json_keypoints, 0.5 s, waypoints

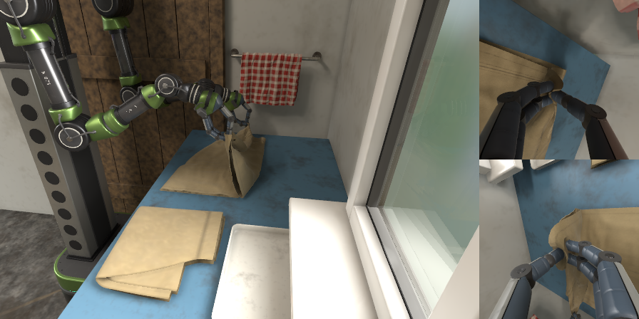R 606 -132 217, 55 1 -83, -83 -5 -55, 0, tips 0 0 143, 12 17 145, -12 15 146. L 624 240 120, 52 21 -83, 80 21 56, 0, tips 0 -3 141, 12 -16 144, -12 -14 146. Base. Camera 767 -986 597, -12 87 -48, 99 15 2
{"right": {"points": [540.2, -133.1, 316.9, 614.5, -131.9, 222.2, 597.9, -132.8, 211.2], "thumb": [0.0, -0.1, 142.7], "index": [11.5, 17.3, 145.0], "middle": [-11.5, 14.8, 146.2]}, "left": {"points": [562.1, 213.8, 219.3, 632.1, 241.7, 125.4, 616.0, 237.5, 114.3], "thumb": [0.0, -3.0, 141.0], "index": [11.5, -16.1, 144.5], "middle": [-11.5, -13.8, 146.1]}, "base": [0.0, 0.0, 0.000]}

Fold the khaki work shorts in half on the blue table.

{"right": {"points": [481.8, -135.3, 265.7, 559.0, -133.2, 173.3, 542.7, -134.9, 161.9], "thumb": [0.0, 24.0, 125.0], "index": [11.5, -4.0, 135.9], "middle": [-11.5, -10.6, 134.1]}, "left": {"points": [531.2, 216.3, 192.2, 606.3, 242.2, 101.7, 590.7, 238.3, 89.8], "thumb": [0.0, -24.1, 125.6], "index": [11.5, 2.5, 136.7], "middle": [-11.5, 10.9, 134.0]}}
